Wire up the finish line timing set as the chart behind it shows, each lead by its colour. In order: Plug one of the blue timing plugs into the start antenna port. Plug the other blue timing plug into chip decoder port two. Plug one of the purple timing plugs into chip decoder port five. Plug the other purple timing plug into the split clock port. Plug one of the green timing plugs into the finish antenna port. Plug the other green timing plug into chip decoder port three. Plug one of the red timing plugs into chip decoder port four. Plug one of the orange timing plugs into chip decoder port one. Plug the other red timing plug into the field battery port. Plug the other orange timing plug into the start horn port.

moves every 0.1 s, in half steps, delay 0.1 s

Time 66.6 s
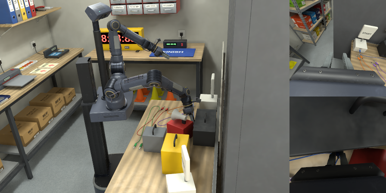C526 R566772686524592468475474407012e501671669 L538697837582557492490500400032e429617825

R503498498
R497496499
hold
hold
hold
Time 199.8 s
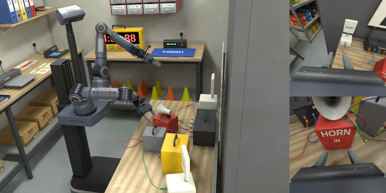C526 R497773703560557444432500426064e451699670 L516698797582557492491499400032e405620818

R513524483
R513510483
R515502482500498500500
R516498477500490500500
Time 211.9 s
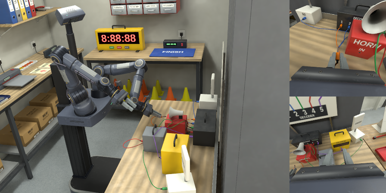C526 R467697621574558465458500409032e362619662 L504763701583556492490500400013e476687768

L443502429500522500500
L463508440500518500500
L495520455500512500500
L518528467499510498500
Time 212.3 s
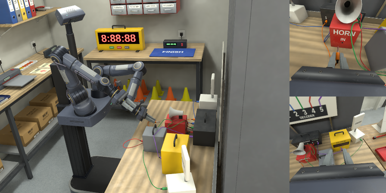C526 R467697621574558465458500409032e362619662 L497765688581556482477501403013e474689759

L526526478
L526520489498502501500
L516510495
hold
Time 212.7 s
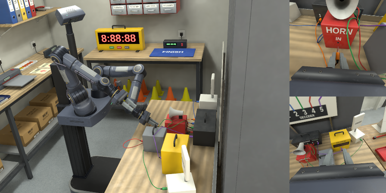C526 R467697621574558465458500409032e362619662 L502770684580556479475500403013e474693758

hold
hold
L508500502
L518500499
L521502497
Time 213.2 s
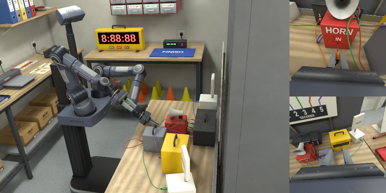C526 R467697621574558465458500409032e362619662 L503770684580556479475500403013e474693758

L518500499
L515500498
L513498499
L515498498
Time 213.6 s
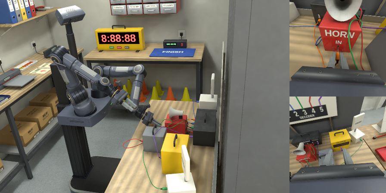C526 R467697621574558465458500409032e362619662 L507771683580556479475500403013e474694758

L520498498
L521500497
L521500497
L525500495
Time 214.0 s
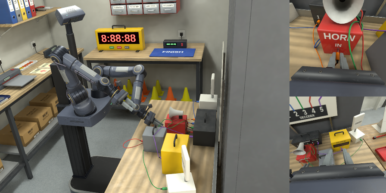C526 R467697621574558465458500409032e362619662 L511771682580556479475500403013e474694758

L523502496
L529500495
L532500495
hold
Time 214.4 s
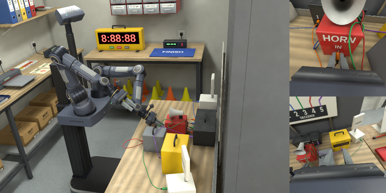C526 R467697621574558465458500409032e362619661 L513771682579557479475500403013e474694758

L524500498
hold
hold
hold
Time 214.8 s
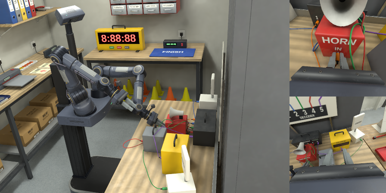C526 R467697621574558465458500409032e362619661 L514771681580557479475500403013e474695758

L506498503
L500496504499500498510
L499496505501500497507
hold
hold
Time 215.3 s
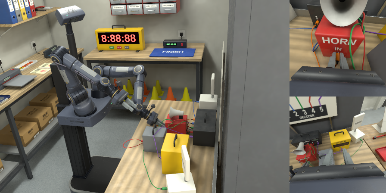C526 R468697620574558466458500409032e362619662 L514771681580557479475500403013e474694758

L499496503499498498500
hold
L497498502
L495498503
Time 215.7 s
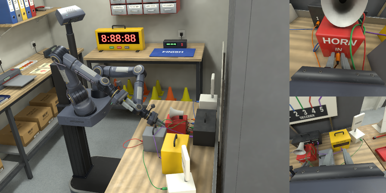C526 R467697621574558465458500409032e362619662 L515771681580556480475500403020e474694758

L493498504
hold
L497498502
L498498501500500500480
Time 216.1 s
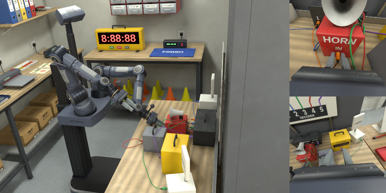C526 R467697621574558465458500409032e362619662 L514771682580556480475500403020e474694758

hold
hold
hold
hold
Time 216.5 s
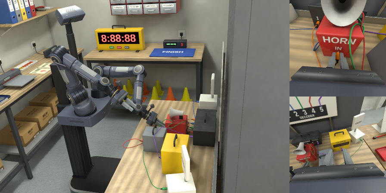C526 R467697621574558465458500409032e362619662 L514771682580556480475500403013e474694758

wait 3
L499500505
hold
hold
L505500504
L511502503
L518502499
L522502499
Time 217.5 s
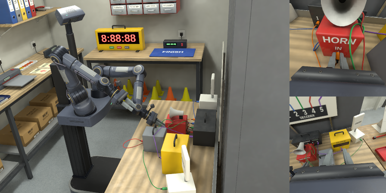C526 R467697621574558465458500409032e362619662 L514771681580557480475500403013e474694758

L523502500499500498500
L519502501
hold
hold
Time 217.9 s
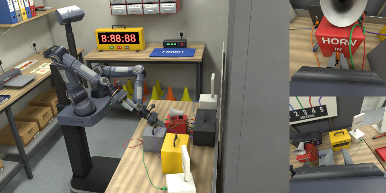C526 R467697621574558465458500409032e362619661 L515771681580557479475500403013e474694758

L503500505
L493498508
L491498508
hold
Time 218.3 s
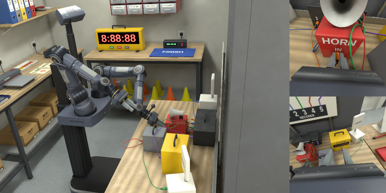C526 R468697620574558466458500409032e362619662 L515771681580556479475500403013e474694758

L497500506
L504502502
L510504501
L514504501
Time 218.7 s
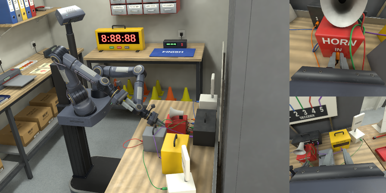C526 R467697621574558465458500409032e362619662 L515771681580556479475500403013e474695758

hold
hold
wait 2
L505502504
L497498506
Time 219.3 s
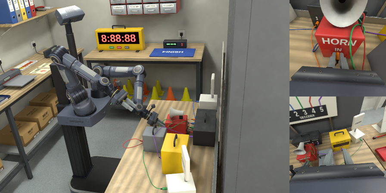C526 R467697621574558465458500409032e362619661 L515771681580556479475500403013e474695758

L495498507
hold
hold
hold
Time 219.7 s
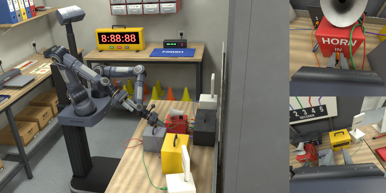C526 R468697621574558466458500409032e362619662 L515771681580556479475500403013e474694758

L497498506500498500510
L497498506500498500508
hold
hold
L497494502
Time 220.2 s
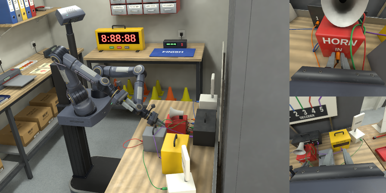C526 R467697621574558465458500409032e362619662 L515771682580556479475500403021e474694759

L496486500
L492476502
L490466506
L489460509500500500511
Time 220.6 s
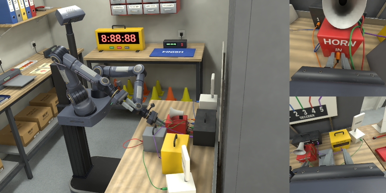C526 R467697621574558466458500409032e362619662 L513768682580556479475500403021e474691759

L489448518
L489438529
L491434549500498500500
L496434569
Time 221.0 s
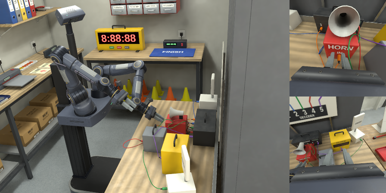C526 R467697621574558466458500409032e362619662 L511757686580556479475500403032e475682766

L499438586501496502500e504450579
L501442594501494502500
L503446600
L503448600500496500500
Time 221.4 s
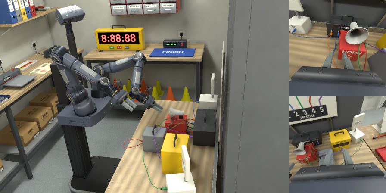C526 R467697621574558466458500409032e362619662 L511744704580557482478500402032e475670784

L504450602500494500500
L504450602
L503450600501496502500
L503448600501494502500
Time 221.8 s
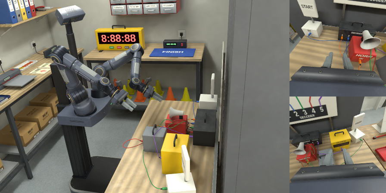C526 R467697621574558466458500409032e362619662 L512733725581557484481500402032e468658803

L503450597
L504450602500496500500
L503450600500496500500
L503448600500494500500e408444565
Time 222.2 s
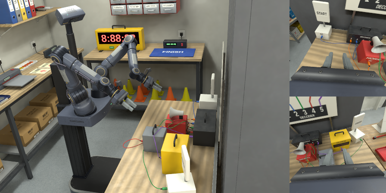C526 R467697621574558466458500409032e362619662 L513723746581557487484500401032e452645820

L502450598e401444553
L503448600500496500500
L503448600500496500500
L502448598500496500500
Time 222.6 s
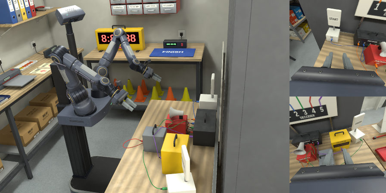C526 R467697621574558465458500409032e362619661 L514712766581557489487500401032e429632827

L502448598500496500500
L502450596500496500500
L501456585500496500500
L502464571
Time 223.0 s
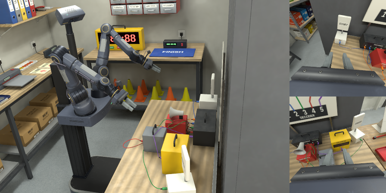C526 R467697621574558465458500409032e362619661 L515702787581557491490500401032e409622821

L501472553500498500500
L500480539
L499488522
L499494510
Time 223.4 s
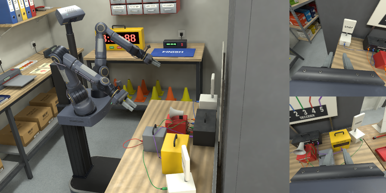C526 R467697621574558465458500409032e362619661 L515697797582557492491500400032e404619817

hold
hold
hold
hold
L496498498
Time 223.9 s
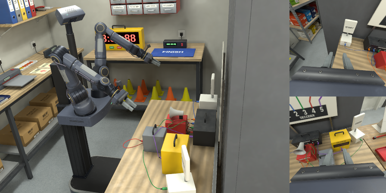C526 R467697621574558465458500409032e362619661 L515697797581557492491500400032e404619817

hold
hold
L497500499
hold
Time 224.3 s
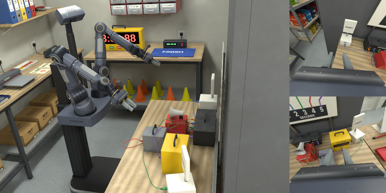C526 R467697621574558465458500409032e362619661 L515697797581557492491500400032e404619817

hold
hold
hold
hold
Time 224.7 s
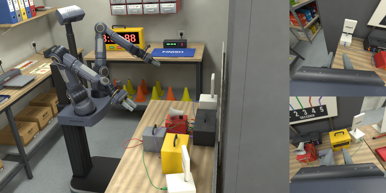C526 R467697621574558465458500409032e362619661 L515697797581558492491500400032e404619817

hold
hold
hold
hold
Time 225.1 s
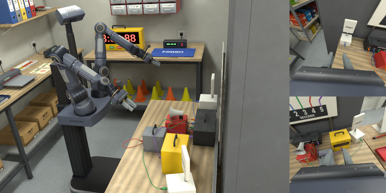C526 R467697621574558465458500409032e362619661 L515697797581558492491500400032e404619817

done
